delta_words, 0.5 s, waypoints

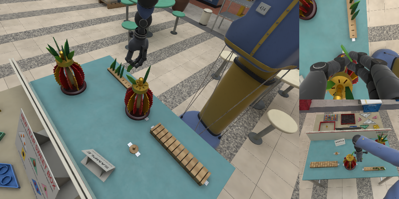R -19 520 709, -10 99 10, 84 2 54, 0, tips 0 -8 175, 15 8 178, -15 5 176. Base. Camera 813, 10 76 65, 99 -13 0

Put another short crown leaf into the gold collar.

R right 17 up 99 near 102 tipaway 1 cw 40 tipright 1t500506498i500493497m500498499 B500500500
